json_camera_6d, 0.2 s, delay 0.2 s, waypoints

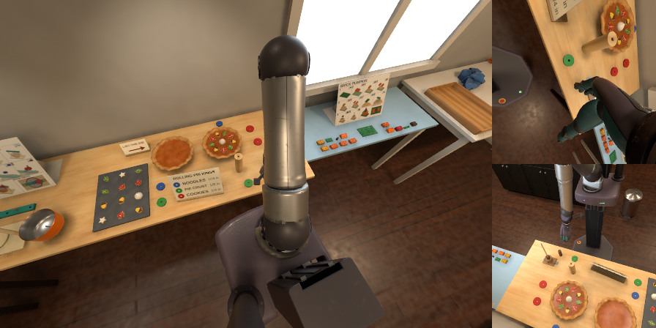R 133 83 876, 52 61 60, -58 -27 77, 96, tips 15 -12 123, 21 106 124, 4 106 125, -13 107 122, -28 104 102. Base. Camera 982, 0 -51 -86
{"arm": {"position": [0.133, 0.083, 0.876], "rotation": [-0.630, 0.747, -0.213, -0.577, -0.267, 0.772], "gripper": 0.096, "thumb": [0.015, -0.012, 0.123], "index": [0.021, 0.106, 0.124], "middle": [0.004, 0.106, 0.125], "ring": [-0.013, 0.107, 0.122], "little": [-0.028, 0.104, 0.102]}, "base": [0.000, 0.000, 0.000]}

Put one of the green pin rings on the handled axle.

{"arm": {"position": [0.104, 0.087, 0.910], "rotation": [-0.798, 0.590, -0.119, -0.465, -0.478, 0.745], "gripper": 0.096, "thumb": [0.015, -0.012, 0.123], "index": [0.021, 0.106, 0.124], "middle": [0.004, 0.106, 0.125], "ring": [-0.013, 0.107, 0.122], "little": [-0.028, 0.104, 0.102]}, "base": [0.000, 0.000, 0.000]}
